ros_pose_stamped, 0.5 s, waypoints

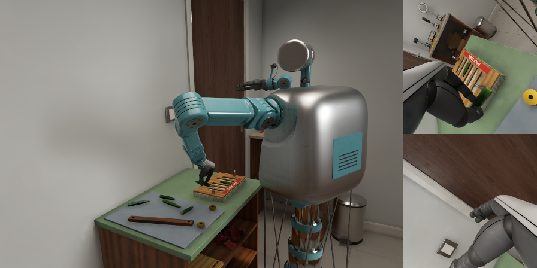R 464 -28 507, 38 93 -3, 90 -37 -23, 96, tips 15 -12 123, 21 106 124, 4 106 125. L 279 340 117, 26 8 -96, -31 95 0, 5, tips 16 -32 124, 16 -59 126, 6 -44 69. Base. Camera -719 957 615, 83 -51 -23, -53 -85 -4
right_pose: {position: {x: 0.4637, y: -0.0282, z: 0.5067}, orientation: {x: -0.638, y: -0.331, z: -0.528, w: 0.452}}
right_gripper: {position: 0.0960}
right_thumb: {thumb_x: 0.0150, thumb_y: -0.0120, thumb_z: 0.1231}
right_index: {index_x: 0.0212, index_y: 0.1056, index_z: 0.1243}
right_middle: {middle_x: 0.0040, middle_y: 0.1063, middle_z: 0.1253}
left_pose: {position: {x: 0.2794, y: 0.3399, z: 0.1170}, orientation: {x: -0.153, y: 0.978, z: 0.021, w: 0.137}}
left_gripper: {position: 0.0046}
left_thumb: {thumb_x: 0.0155, thumb_y: -0.0319, thumb_z: 0.1240}
left_index: {index_x: 0.0157, index_y: -0.0590, index_z: 0.1255}
left_middle: {middle_x: 0.0062, middle_y: -0.0440, middle_z: 0.0690}
base: {forward: 0.0000, left: 0.0000, turn_left: 0.000}

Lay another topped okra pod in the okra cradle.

right_pose: {position: {x: 0.4634, y: -0.0282, z: 0.5068}, orientation: {x: -0.638, y: -0.331, z: -0.528, w: 0.452}}
left_pose: {position: {x: 0.3594, y: 0.2103, z: 0.0921}, orientation: {x: -0.230, y: 0.963, z: 0.029, w: 0.140}}
left_gripper: {position: 0.0000}
left_thumb: {thumb_x: 0.0157, thumb_y: -0.0351, thumb_z: 0.1232}
left_index: {index_x: 0.0160, index_y: -0.0558, index_z: 0.1248}
left_middle: {middle_x: 0.0062, middle_y: -0.0439, middle_z: 0.0693}
base: {forward: -0.0002, left: -0.0001, turn_left: 0.000}
